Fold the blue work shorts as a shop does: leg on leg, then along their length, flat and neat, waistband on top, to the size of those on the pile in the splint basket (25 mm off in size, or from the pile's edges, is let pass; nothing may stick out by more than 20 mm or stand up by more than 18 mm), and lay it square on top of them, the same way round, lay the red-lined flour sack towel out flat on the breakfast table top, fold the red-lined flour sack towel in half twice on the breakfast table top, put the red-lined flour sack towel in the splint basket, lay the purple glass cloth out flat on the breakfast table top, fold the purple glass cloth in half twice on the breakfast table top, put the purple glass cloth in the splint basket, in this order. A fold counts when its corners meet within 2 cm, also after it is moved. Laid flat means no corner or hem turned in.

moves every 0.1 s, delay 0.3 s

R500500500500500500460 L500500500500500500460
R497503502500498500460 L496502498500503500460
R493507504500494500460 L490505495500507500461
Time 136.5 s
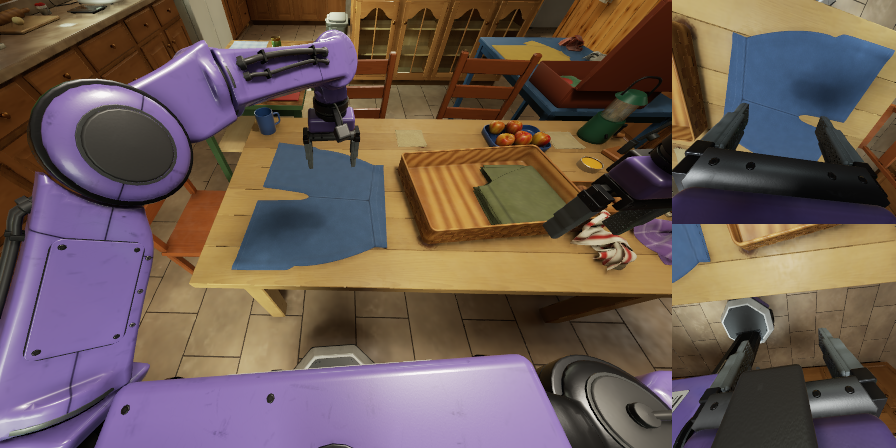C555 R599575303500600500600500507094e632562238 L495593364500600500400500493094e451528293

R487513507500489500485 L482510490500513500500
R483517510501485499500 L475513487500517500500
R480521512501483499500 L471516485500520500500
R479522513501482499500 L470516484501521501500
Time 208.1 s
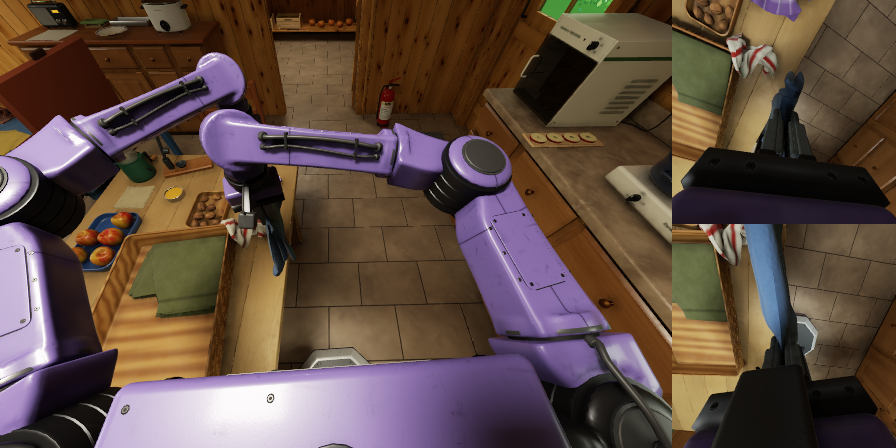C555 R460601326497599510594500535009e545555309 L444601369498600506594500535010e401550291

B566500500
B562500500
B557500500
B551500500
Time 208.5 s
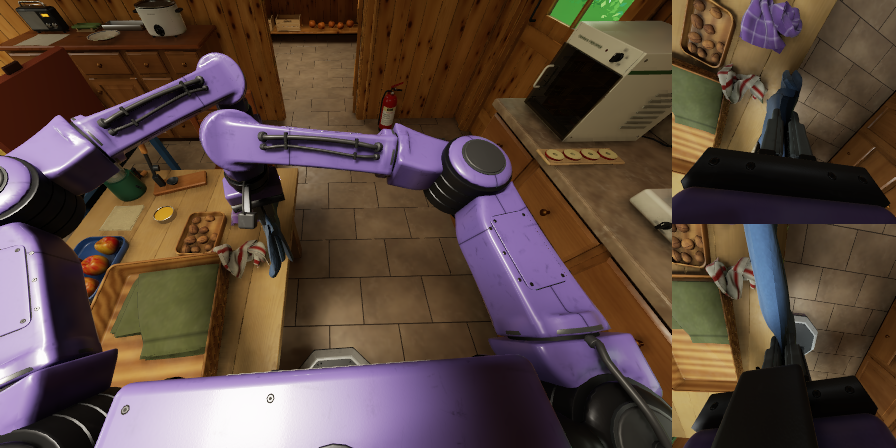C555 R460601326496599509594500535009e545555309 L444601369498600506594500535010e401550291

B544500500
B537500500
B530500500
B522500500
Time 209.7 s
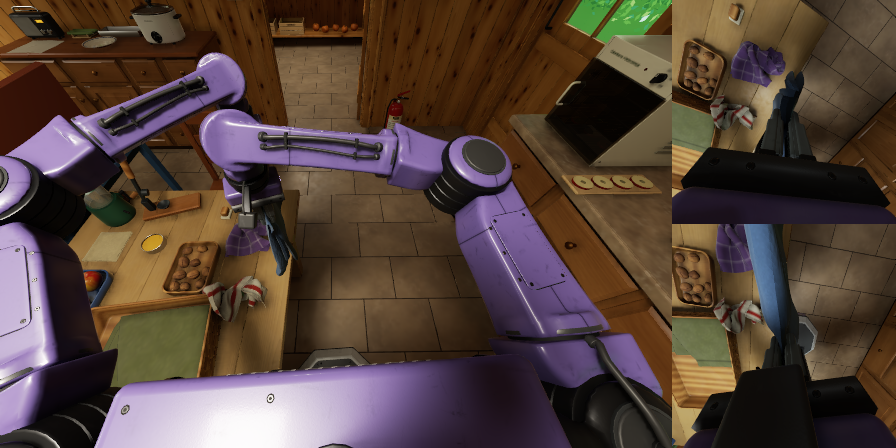C555 R460601326496599510594500535009e545555313 L444600370497600507594500535010e401550296

B513501556
R499499498 L499499499 B514501563
L499499499 B516501570
B517502576
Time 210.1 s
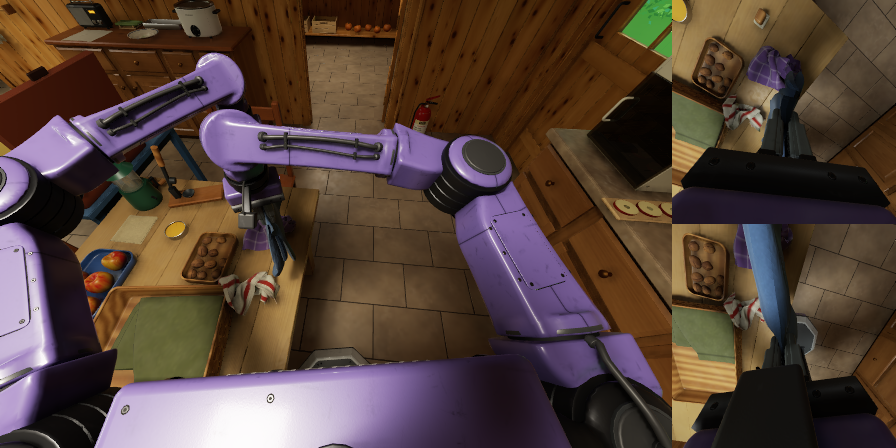C555 R460601326496599509594500535009e546555311 L444601369498600506594500535010e402550295

B518502580
B519502583
R499499499 L499499499 B519502585
B520502588
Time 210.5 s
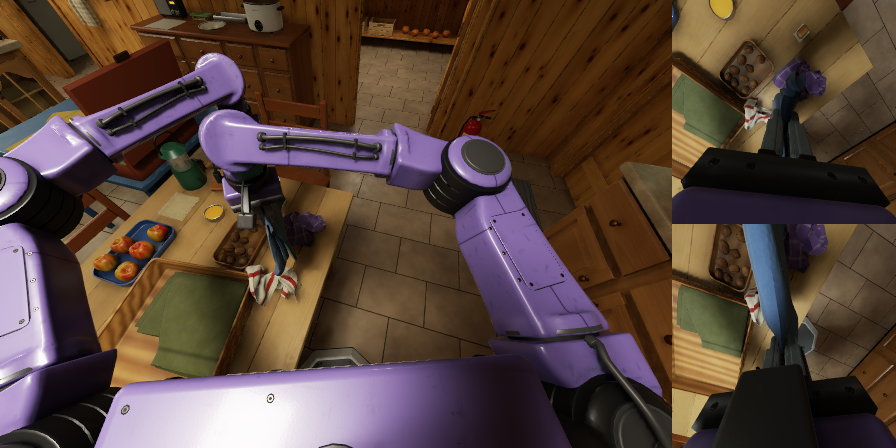C555 R459601326496599510594500534009e547555311 L443601369497600506594500535010e402550296

B519502589
B520502589
B519502588
B519502586
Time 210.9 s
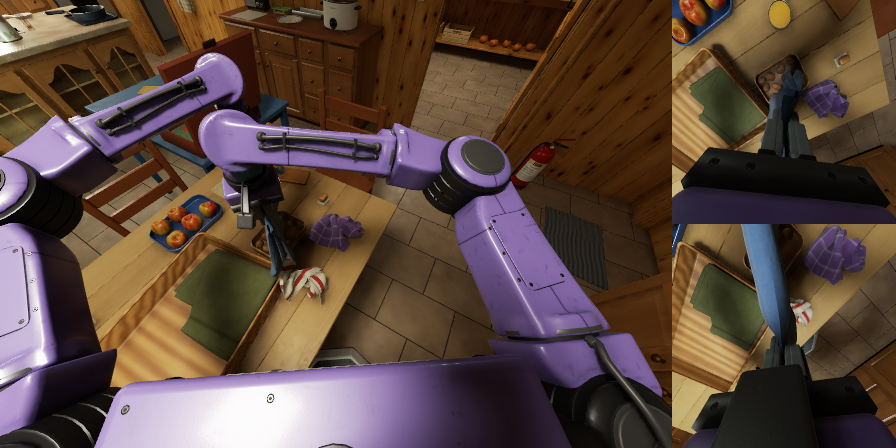C555 R459601326497599510594500534009e547555310 L443601369498600506594500535010e403550296

B518502582
B518502578
B516502573
B515502567
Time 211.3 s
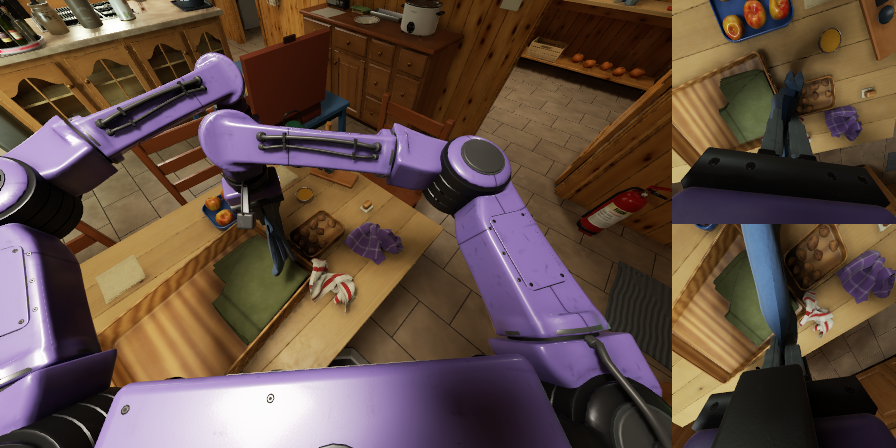C555 R459601326497599510594500534009e547555310 L443601369498600506594500535010e403550296

B513502560
L501499499 B512501553
B510501545
R502499499 L502499500 B508501538
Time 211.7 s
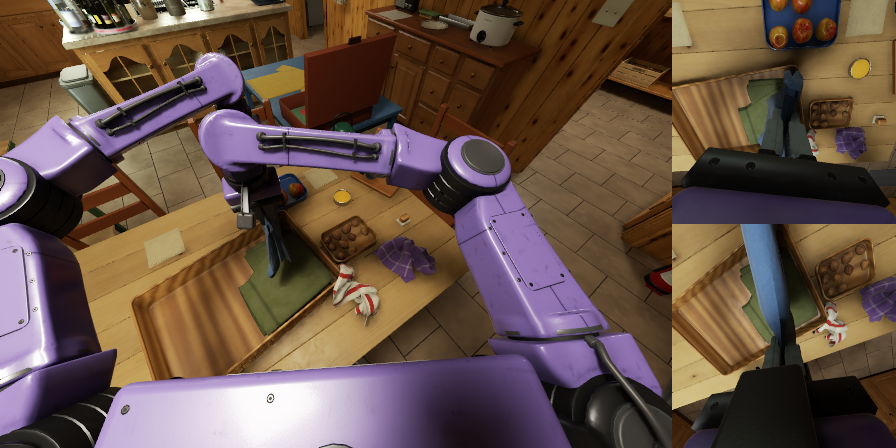C555 R459601326497599510594500534009e547555311 L443601369498600506594500535010e402550295

L502499500 B506501530
B504501520
L502499499 B502501511
R502499499
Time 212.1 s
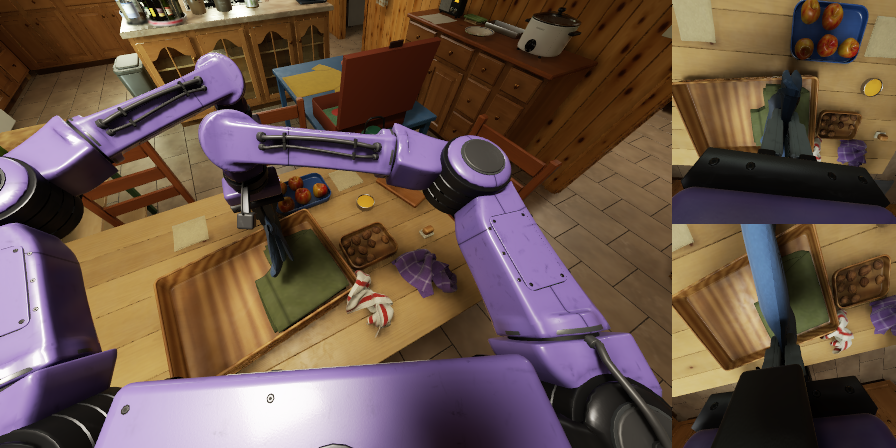C555 R459601326497599510594500534009e546555312 L443601369498600506594500535010e401550295

hold
hold
hold
hold
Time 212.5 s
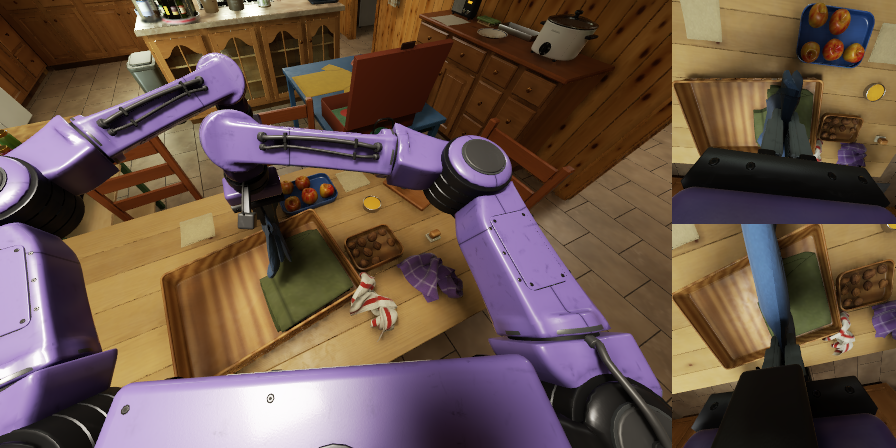C555 R460601326497599510594500534009e545555313 L444601369498600506594500535010e401550294

B500500500
hold
hold
hold
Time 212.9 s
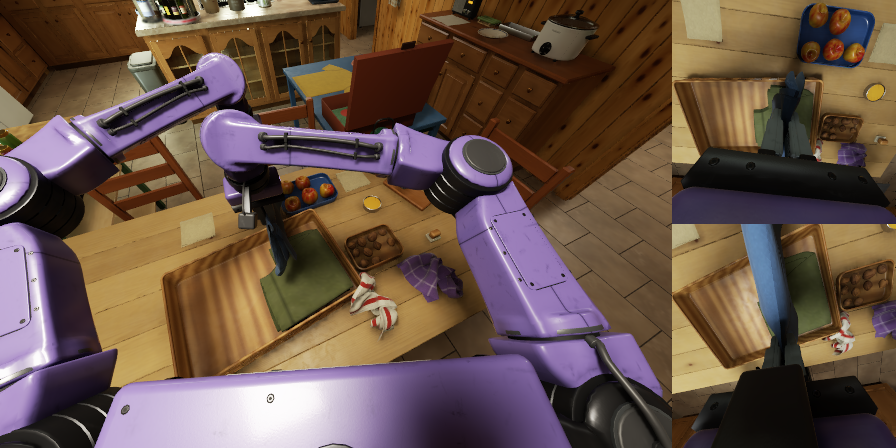C555 R460601326497599510594500534009e545555313 L444601369498600506594500535010e401550294

hold
hold
hold
hold
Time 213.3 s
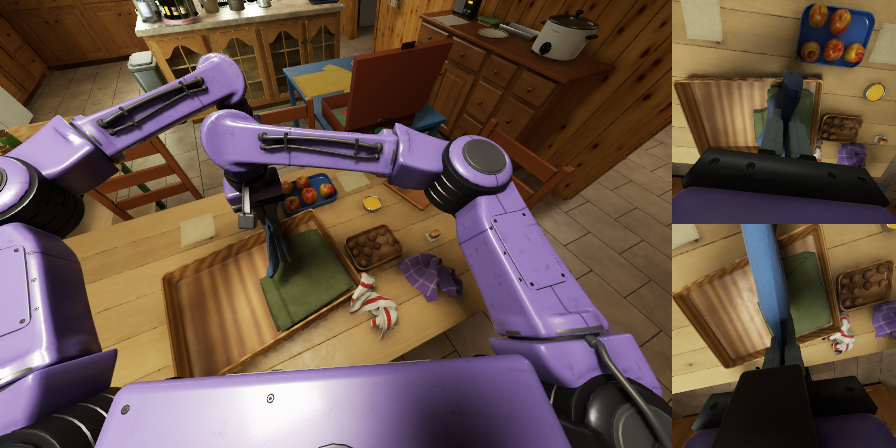C555 R460601326496599510594500534009e545555313 L444601369498600506594500535010e401550294

hold
hold
hold
hold
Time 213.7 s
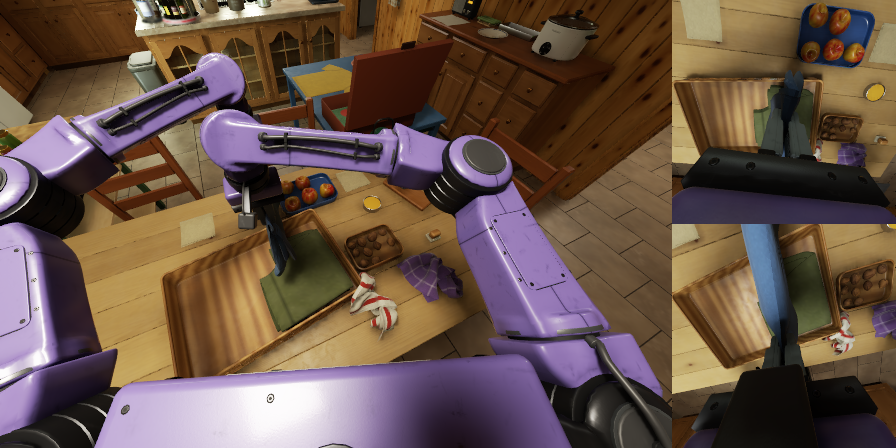C555 R460601326497599510594500534009e545555313 L444601369498600506594500535010e401550294

hold
hold
hold
hold
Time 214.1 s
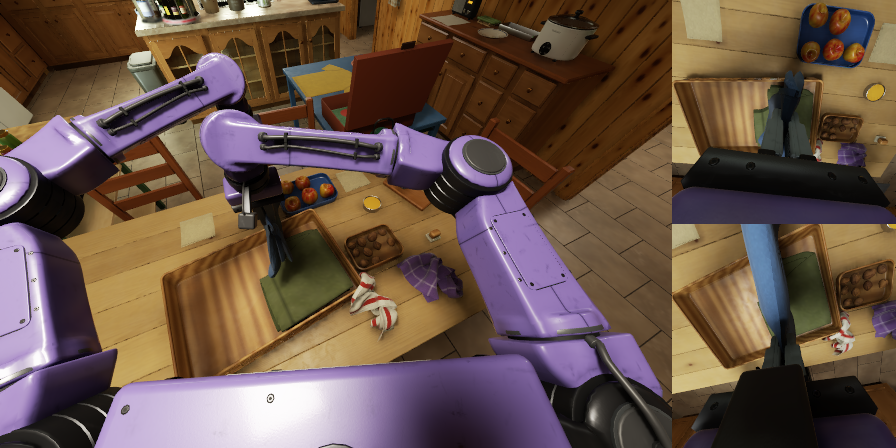C555 R460601326497599510594500534009e545555313 L444601369498600506594500535010e401550294

hold
hold
hold
hold
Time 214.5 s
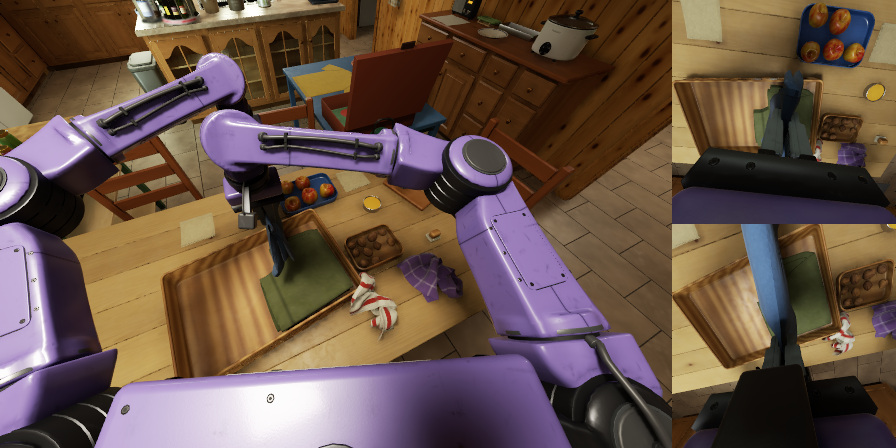C555 R460601326497599510594500534009e545555313 L444601369498600506594500535010e401550294

R500499493 L499500493
R500499486500499501500 L497500485500499501500
R499500477499498502500 L495500475499498502500
R498500471499498502500e504501501 L494499469499498502500
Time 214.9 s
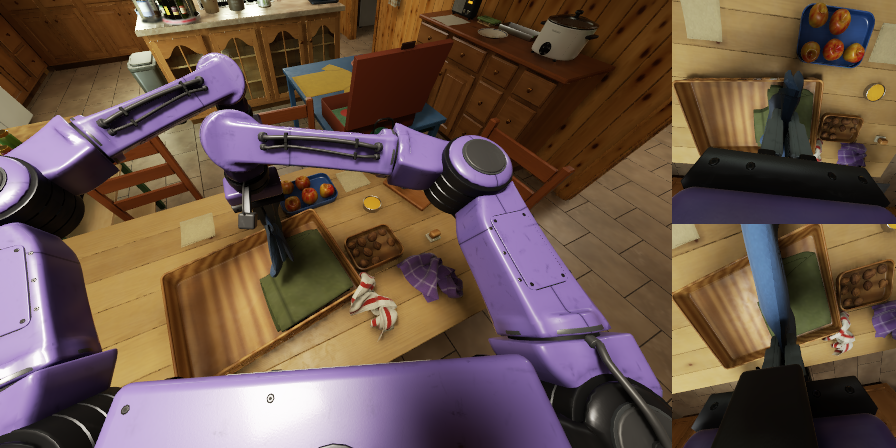C555 R460601326497599510594500534009e545555313 L444601369498600506594500535010e401550294

R497500468499497502500 L493500466498498502500
R497500468499497502500 L492501466498497502500
R496501468498497502500 L491502467498497503500
R495502469498497503500e498501500 L490503467498497503500e482499483
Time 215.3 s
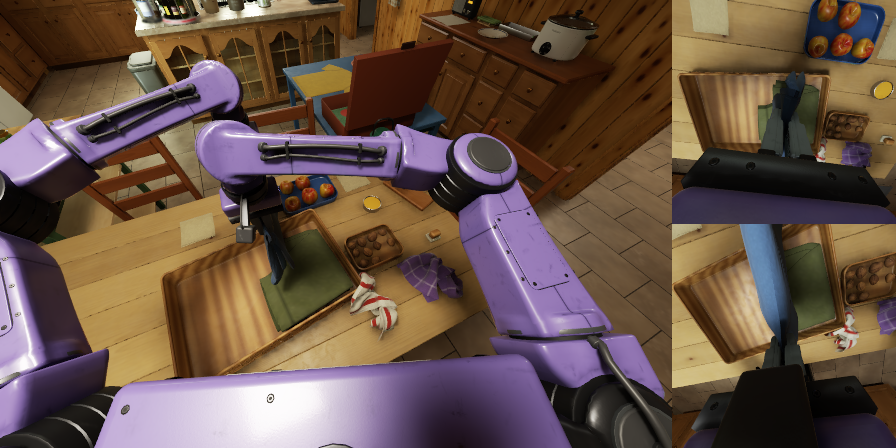C555 R459601320495599509593502536009e546554313 L442601362496600506593502536010e396549291

R493503469498497503500e496504500 L489503467498497503500e482500482
R492504469498497503500e494505500 L487504467498497503500e482502482
R489505470498496503500e491504499 L485505469498497503500
R486505471498496504500e490506499 L482506470497497503500
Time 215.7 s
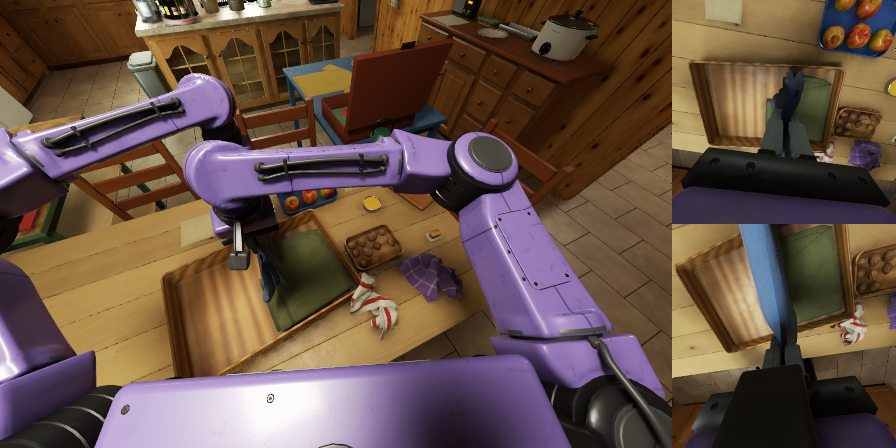C555 R458602307491599507592505539009e546554313 L439602350493600504592505539010e389547284

R483507474498496504500e486507498 L479507473497496504500
R480508477498497504500e485511498 L477509475497496504500
R478512481498498504500 L476512479497498505500
R477516483498499505500 L476517482497499504500
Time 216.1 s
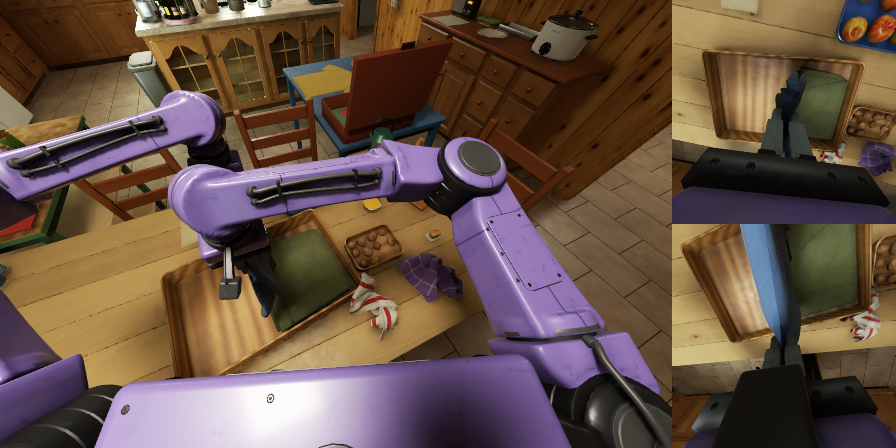C555 R454604297487599504590510543009e543556313 L434604339489599502590509542010e383548278

R478520485498499505500 L477521485497500504500
R480523487498499504500 L480524488498500504500
R484527490497499504500e491524499 L484527490498500504500
R489530493497500504500e495525500 L489529493498500504500
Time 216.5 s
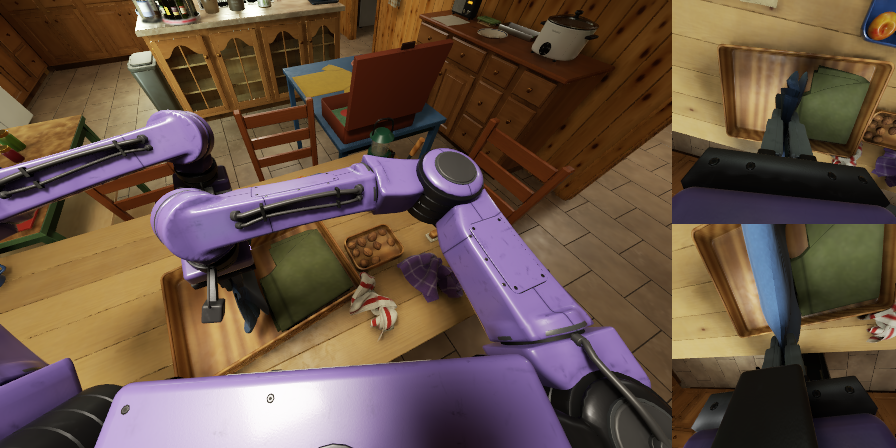C555 R446608290483599501589515544009e537559312 L426608332484599498588515544010e378550272

R495532496498500504500e500525502 L494531496498500503500
R499533499499500503500e503523501 L498533499e500507503
R501532500e504522501 L501532500499500502500e502512508
R503532501e506522501 L502532501
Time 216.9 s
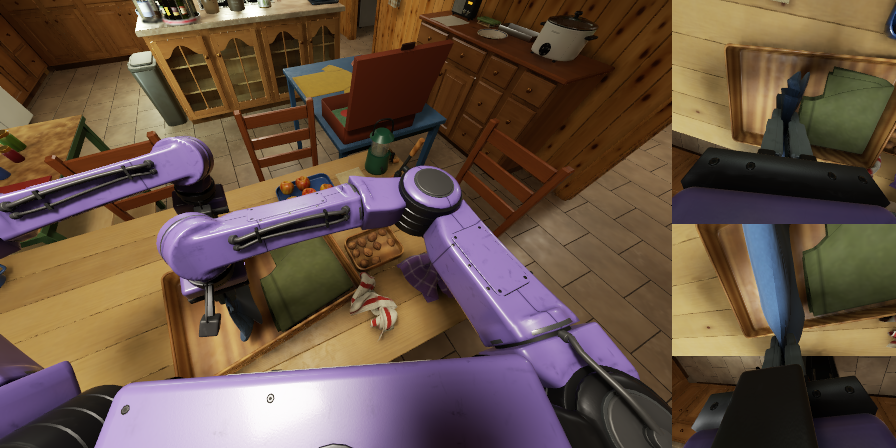C555 R441618287479598498588520544009e533567311 L420618328480598495588520544010e375554269

R506531503500500501500 L506531503
R510530506 L510530506
R515528509 L515528509
R519526511e519515504 L519526511
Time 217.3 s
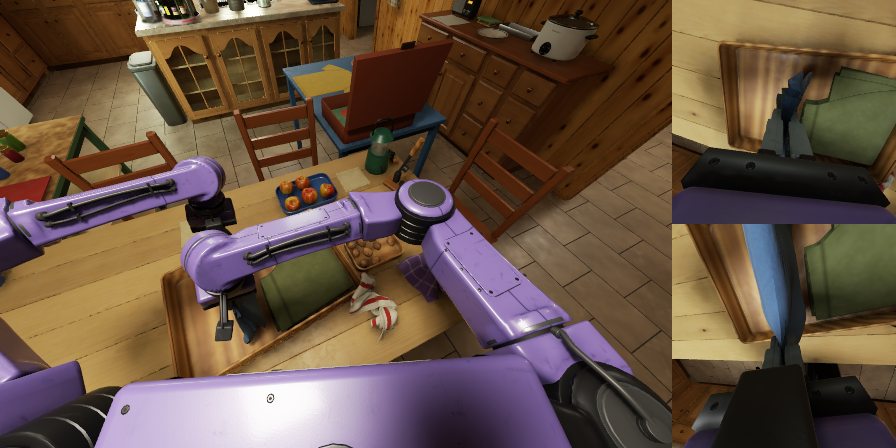C555 R441630287477597498587522544009e534574311 L420630328478597494587523543010e376557272

R522523513500500500500e521514504 L522522513501500499500
R524520514500500499500e523511504 L524519514
R525517515501500498500e524507504 L525517515
R526515515e524507503 L526516516501500499500
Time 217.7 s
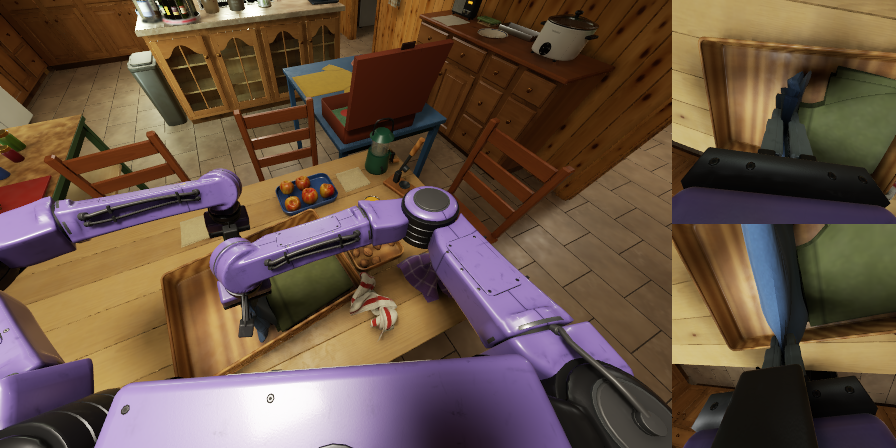C555 R446640290476597497587522544009e539579312 L425640331478597494587523543010e379560278

R526513516e525505503 L526514517502500498500
R526512516501500499500e525506502 L526512516
R522510513 L522509513
R516506509501500499500 L516505510501500499500
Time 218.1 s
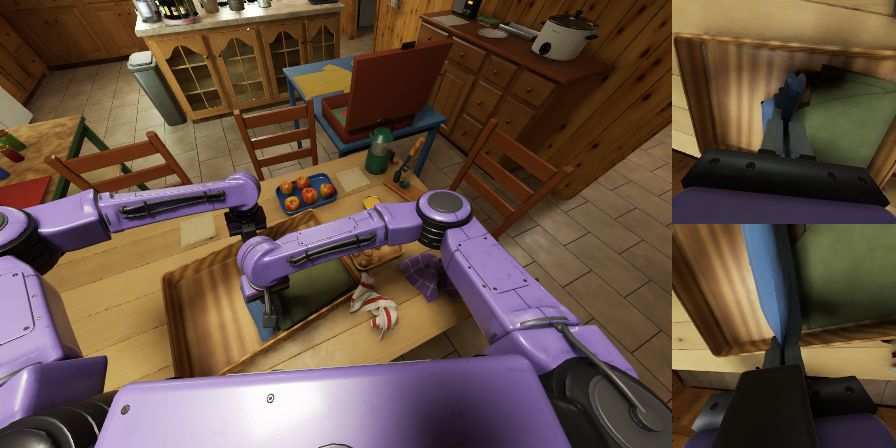C555 R454646296478598498588521544009e547583314 L434646337479598494587521544010e386563286

R509503505 L508502505
hold
L500500500
hold
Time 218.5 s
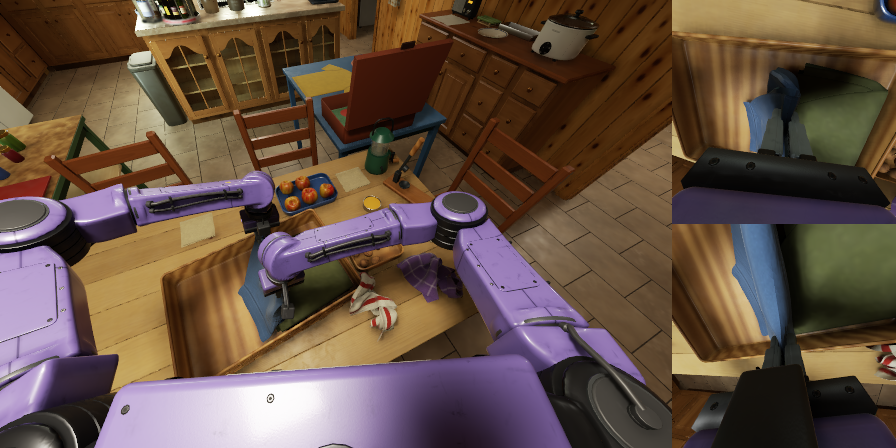C555 R461649300479598499588519544009e555585314 L441649341480598496588520544010e392565292

R500499500
hold
hold
R504502502 L504502502
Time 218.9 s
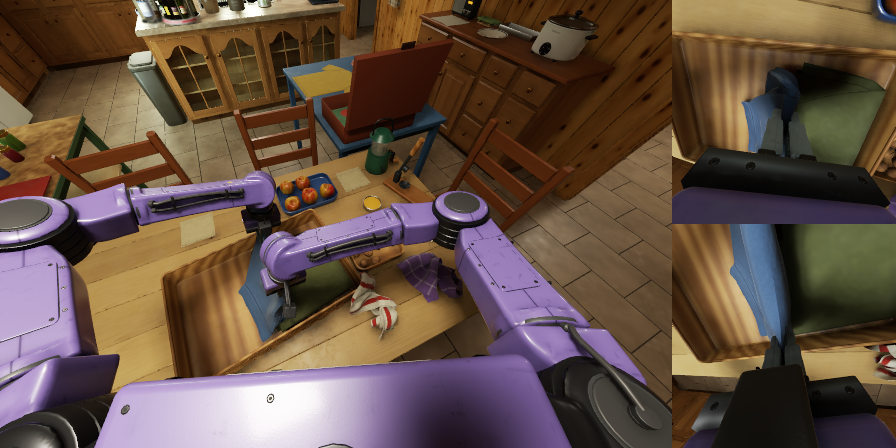C555 R462649300479598499588519544009e556585314 L441649342481598496588519544010e393565292

R508505505 L508505505
R514510509500500499500 L514509509
R518512511 L518512511501500499500
R520514512501500499500e518508498 L520514512e517512511
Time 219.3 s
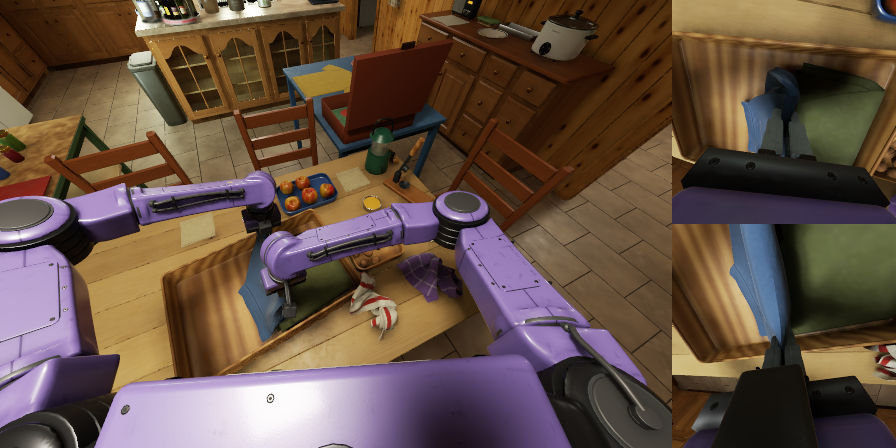C555 R462649301479598499588519544009e556585314 L442649342481598496588519544010e393565293

R520515512 L519515512
R519515511 L518515512
R519516511 L519515512501500499500
R518516511 L519515511
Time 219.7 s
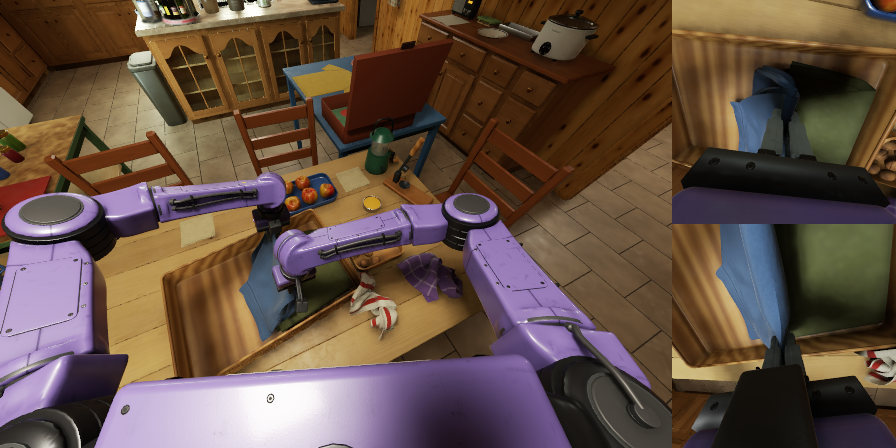C555 R468654305480598500588518544009e561586314 L448654346482598496588518544010e398568296

R518517511 L519516511
R518517511 L517516511
R517517510e515509495 L517517510
R517517510e514511494 L517517511
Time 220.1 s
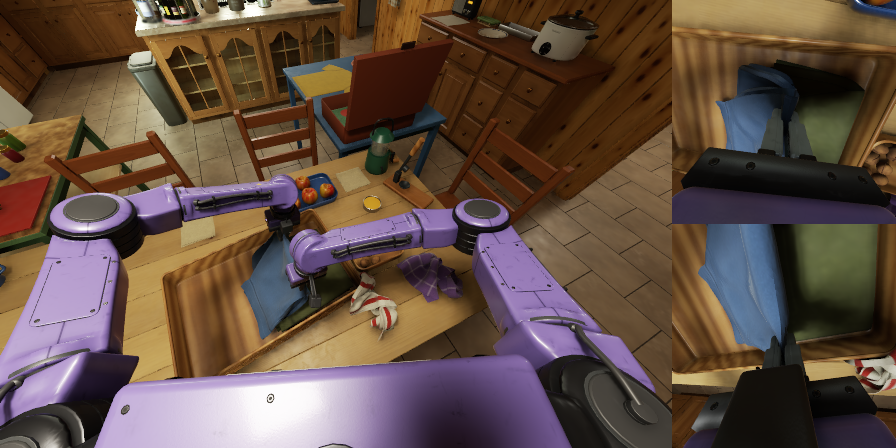C555 R475659309480598500588518544009e567588313 L454659350482598496588517544010e405572300

R517517510 L517518510
R517517510 L517518511
R517518511 L517518510
R517518510 L517517511e524518503
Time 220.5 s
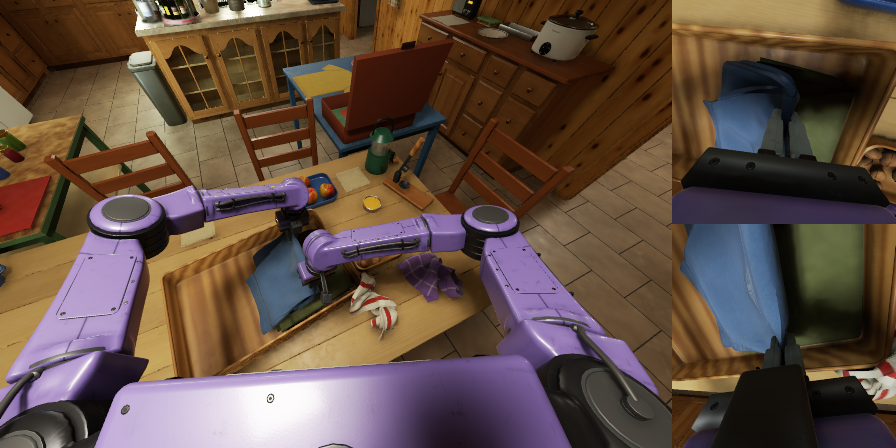C555 R480665312480598500588518544009e573591312 L459665353482598496588517544010e413576303

R517518510 L517517510
R517517510 L517518510
R517517510e510508494 L517517510
R514514509e509507495 L514514509
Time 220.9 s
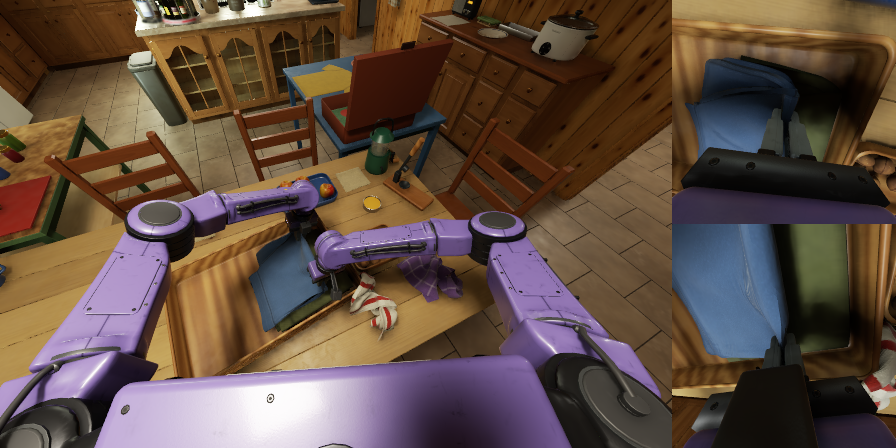C555 R487672316480598500588518544009e577594310 L466672357482598496588518544010e422581305

R510510506e506506496 L510510506
R505505503
L502502501
R501500500
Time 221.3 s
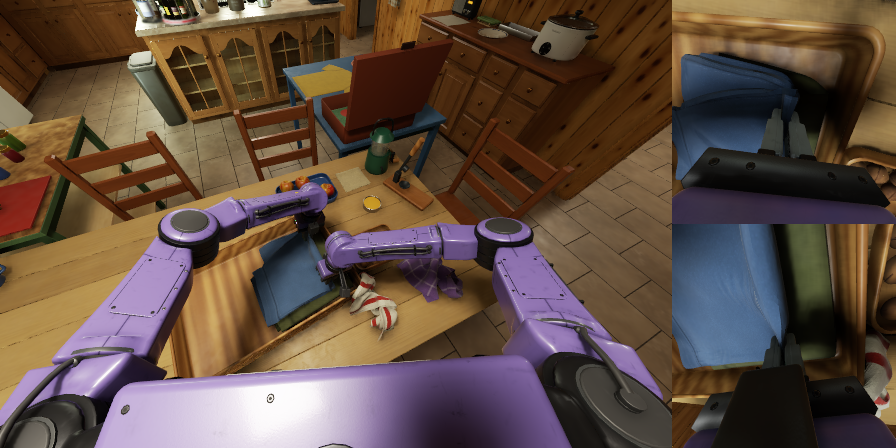C555 R492678320480598500588518544009e581596308 L471678361482598496588518544010e431587305

hold
hold
hold
R502500500 L501500500
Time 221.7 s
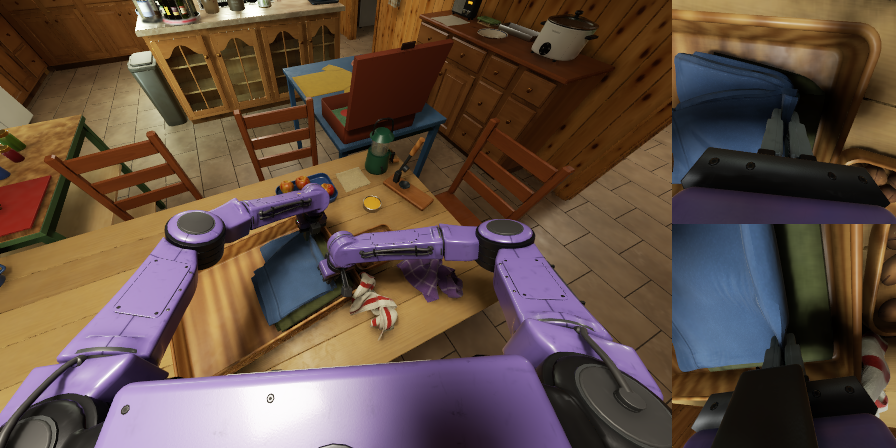C555 R493678320480598500588518544009e582597308 L472678361482598497588517544010e433588305

R504499499501499500500 L502499499501499500500
R507499499501498500500 L504499499
R509499498501497500500 L506499498502498501500
R510500499501497500500 L506500498501497501500
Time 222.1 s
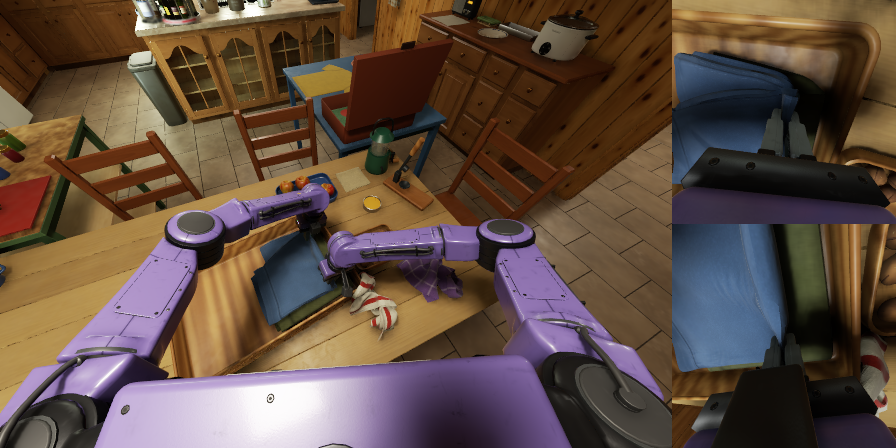C555 R493678320480598500588518544009e582597307 L472678361482598497588517544010e433588305

R510500499 L506500498
R509500499501498500500 L506501498500497500500
R509501499500498500500 L506502497
R508501499500498500500 L505502498501498500500
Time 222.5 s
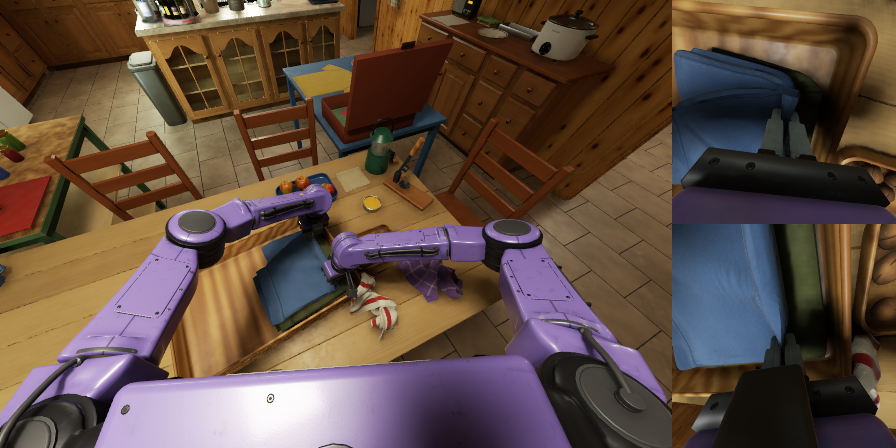C555 R496678320480598501587517547009e584596307 L474678360481598498587518547010e434588305

R506501499500498500500 L503501498
L502501499500499500500
hold
hold
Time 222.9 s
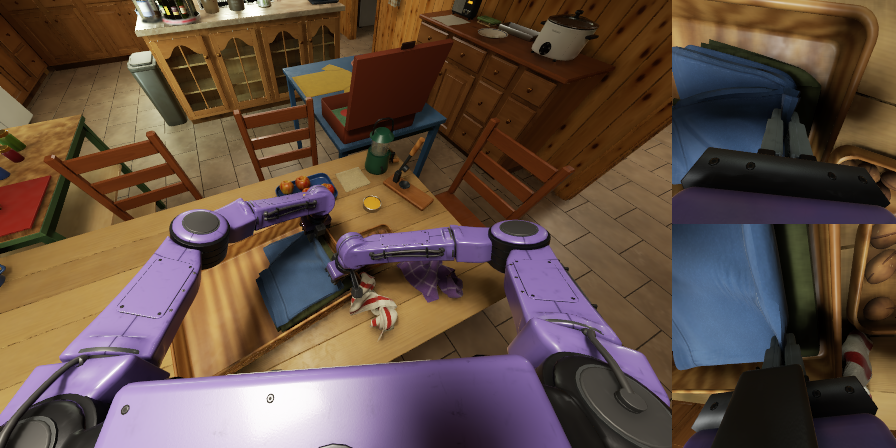C555 R499679319479598501586518549009e587595306 L476679360481598498585517549010e435588305

L500500500
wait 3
R502502500501500498500 L500502500501500499500
R503503500501500497500 L501503500502500497500
R503504500502500496500 L502504500502500496500
R503504500502500496500 L502504500502500496500
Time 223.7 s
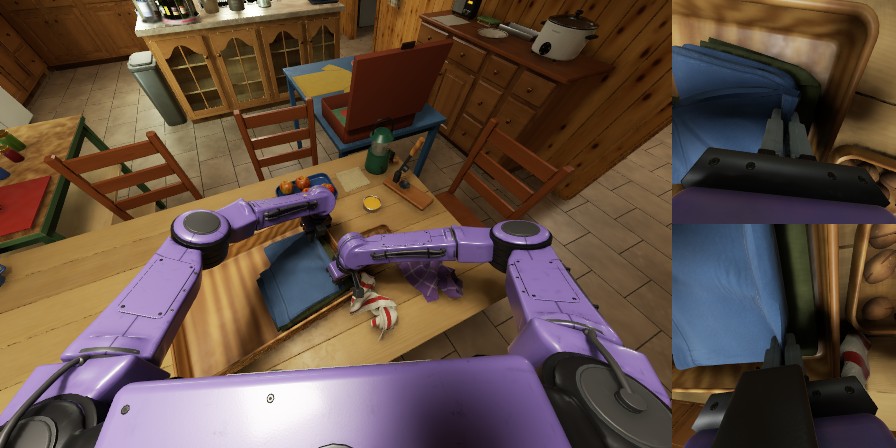C555 R499679319479598501585518549009e588595306 L476679360481598497585517549010e436588305

hold
L501503500
hold
hold
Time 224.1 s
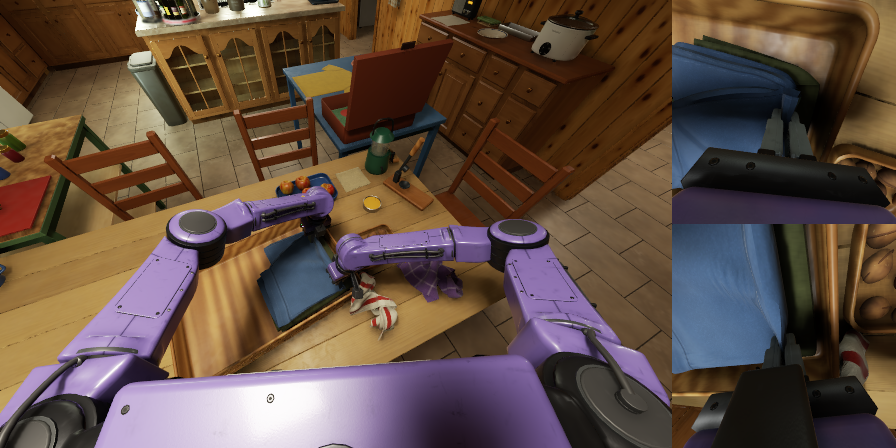C555 R500679320483598503586514550009e587595306 L477679360485599499586513550011e434588305

R502502500500500499523 L501502500500500500521
L500501500
R501500500e500503499 L500500501
R499496500 L500496501
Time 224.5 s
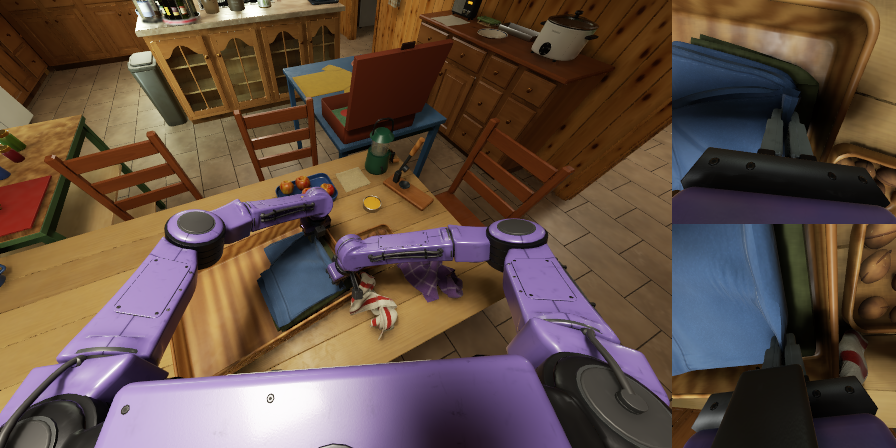C555 R500680320483599503586513550009e586595307 L477680360486599500586512550011e433588305

R499492499 L500492500
R499489499 L500488499
R500484500 L500484499
R499480500 L499480499
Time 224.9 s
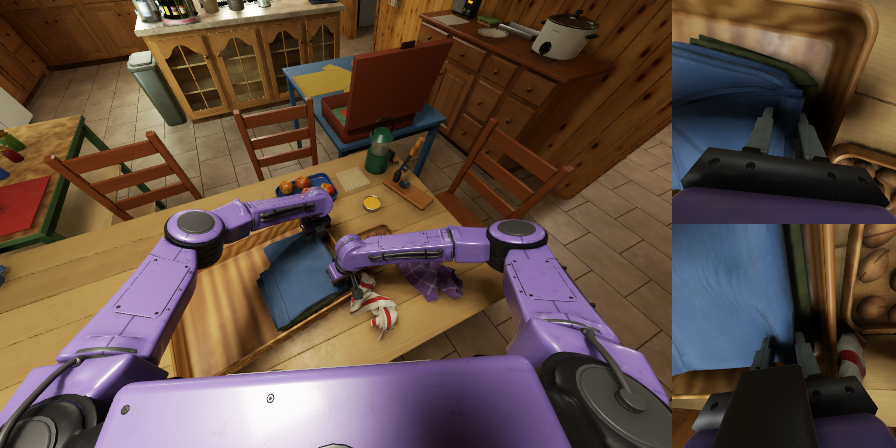C555 R500679319484599503586512549032e586595306 L477679360486599500586512550032e433588305

R499475499 L499475499e489487501
R498471498e503488502 L497471499
R496469498 L496469498
R494469497 L494469497
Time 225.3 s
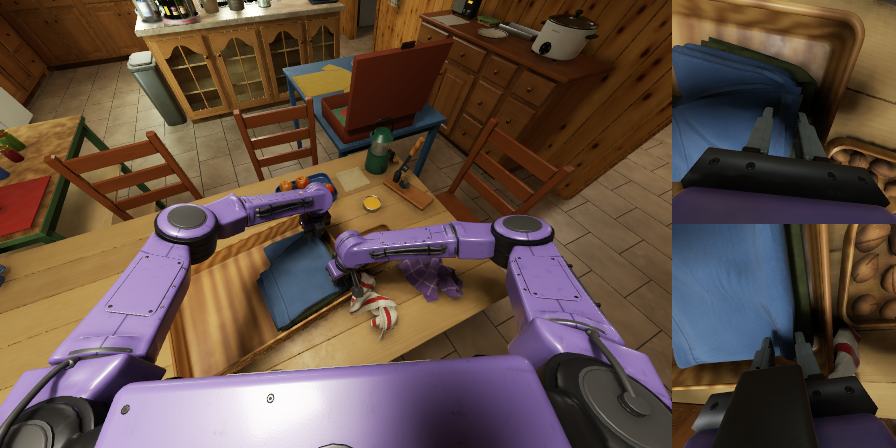C555 R500674319484599503586512550032e587593307 L476674359486599500586512550032e431585306

R494472497 L495472497
R495478497 L495478497
R497487498 L497487498
R498494499
